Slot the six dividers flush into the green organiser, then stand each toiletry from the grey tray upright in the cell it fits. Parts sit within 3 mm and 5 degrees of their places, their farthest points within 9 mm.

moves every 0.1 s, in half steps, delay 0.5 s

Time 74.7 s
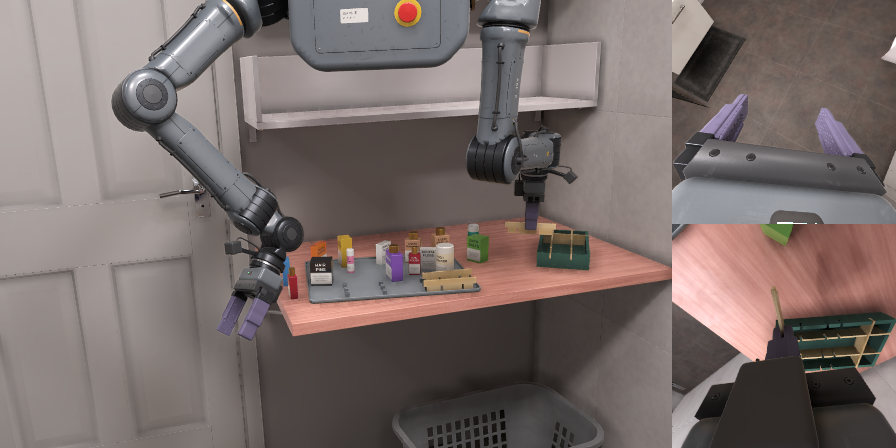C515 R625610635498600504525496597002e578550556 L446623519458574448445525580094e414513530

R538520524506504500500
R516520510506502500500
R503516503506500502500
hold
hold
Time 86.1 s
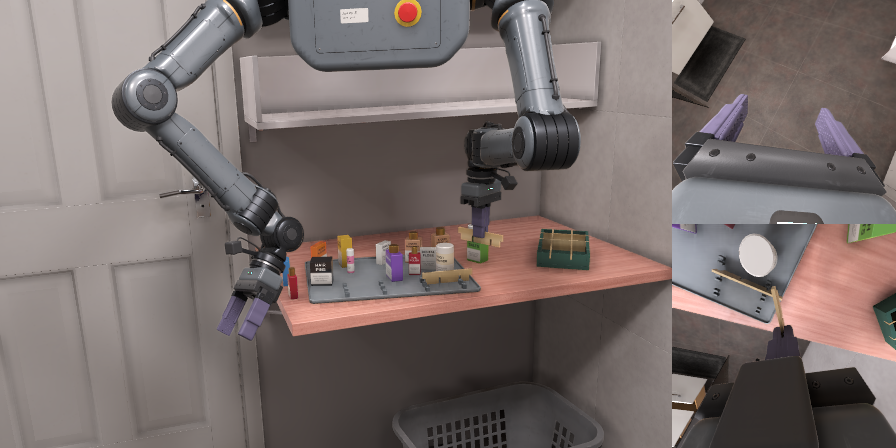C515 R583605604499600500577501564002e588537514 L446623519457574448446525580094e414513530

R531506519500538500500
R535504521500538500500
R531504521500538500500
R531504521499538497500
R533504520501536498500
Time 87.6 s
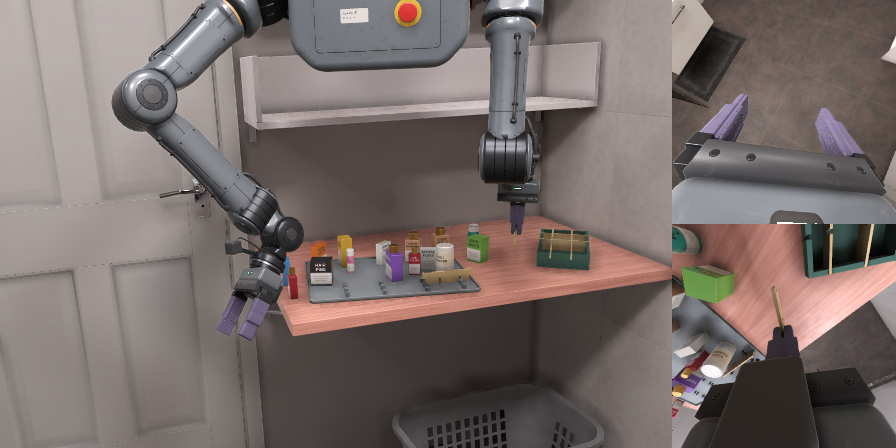C515 R610608621499600502592502461002e578547536 L446623519457574448446525580094e414513530

R531504521501536503500
R533504520501538503500
R533504520501538503500
R531504521501538503500
R533504522501538503500
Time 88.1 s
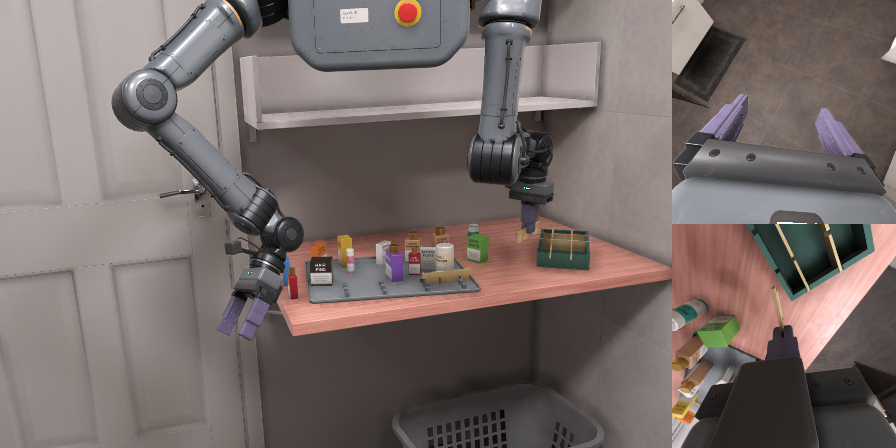C515 R619610627497600505572506430002e576549547 L446623519457574448446525580094e414513530

R533504522501538503500
R531504521503538503500
R533504522502538505500e507496551
R531504521501538504500e513496553
R533502522501538504500e515494548
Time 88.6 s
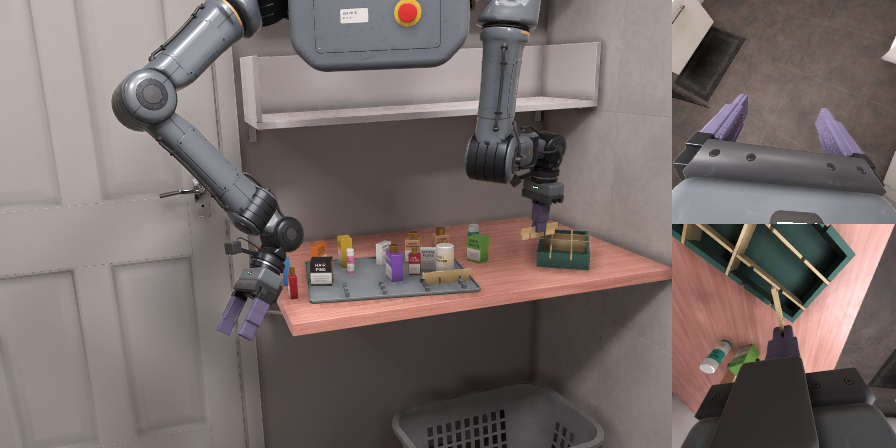C515 R628611633497600508542508410002e577550558 L446623519457574448446525580094e414513530

R533504520501538504500
R533504520501536504500
R533504522501536504500
R533506520501536504500
R531512519502532505500
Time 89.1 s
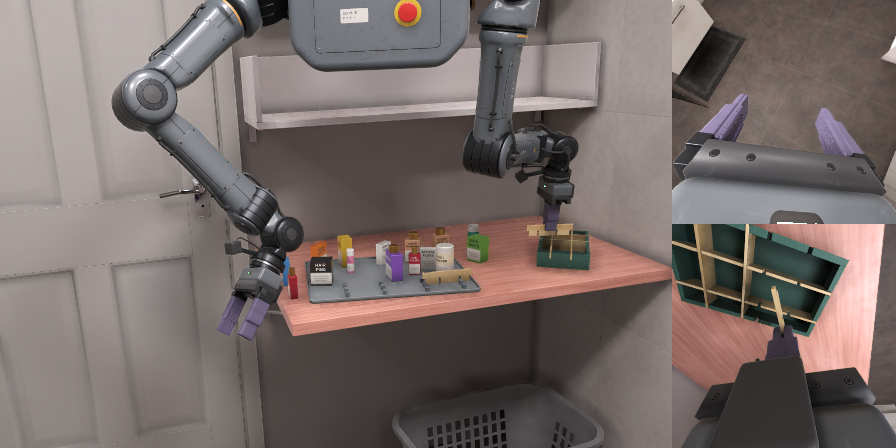C515 R637612639496599511506511401002e579549571 L446623519458574448446525580094e414513530

R528520518502524505500
R515520512501512503500
R507514505502502501500
R500508500
hold
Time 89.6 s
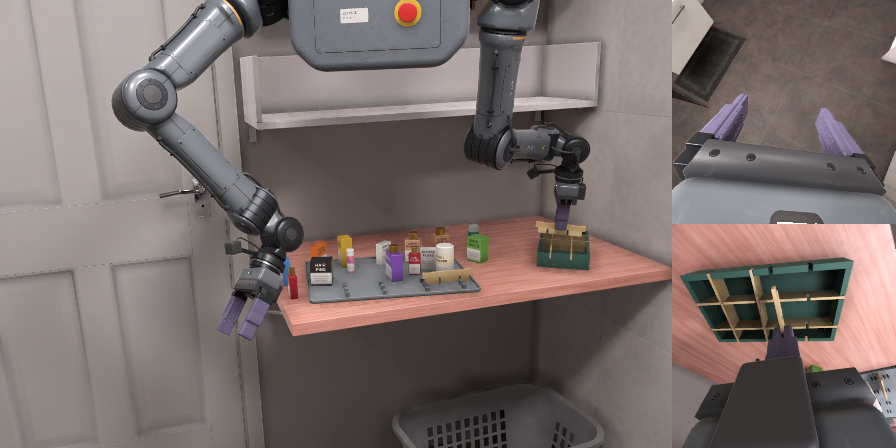C515 R646614644495599513471511405002e583547584 L446623519458574448446525580094e414513530

hold
hold
R500504500
R502508501
R501510503
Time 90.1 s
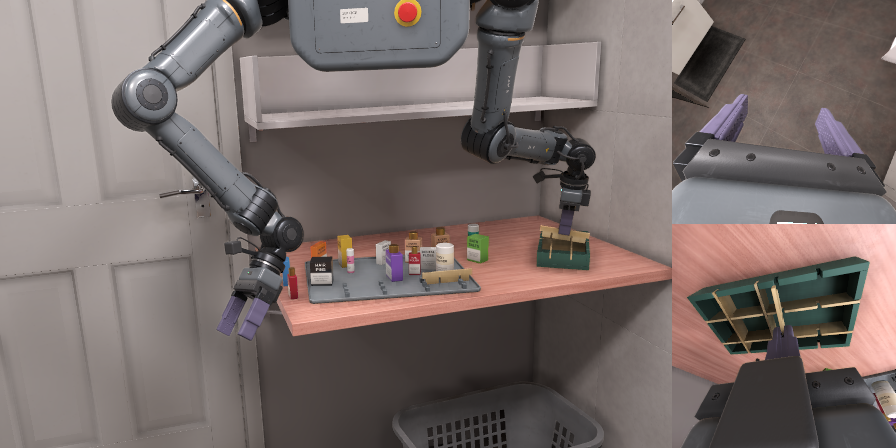C515 R649618646494599515464512408002e583544592 L446623519457574448446525580094e414513530

R500510500
R501510498501500498500
R503510499
R503512497499498497500
R503514497498498495500
R503518497497500490500
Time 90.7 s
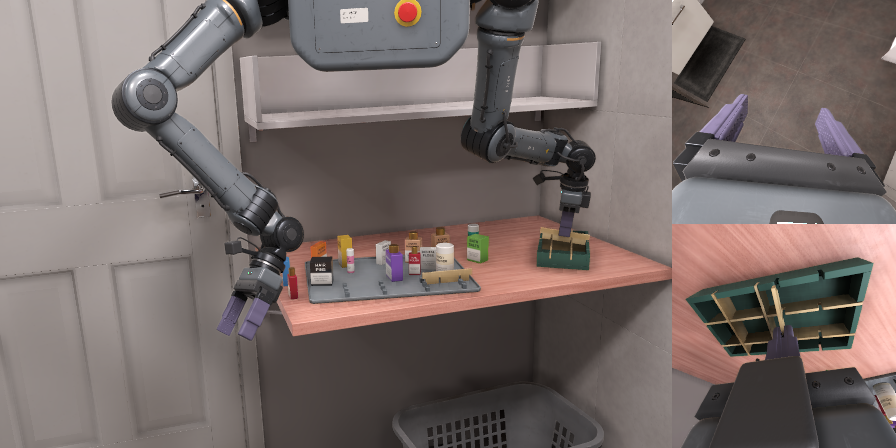C515 R649619647494599515463512408002e583544593 L446623519458574448446525580094e414513530

R500516500496500488500
R499512497496500488500
R499514497498500493500
R499510497
hold
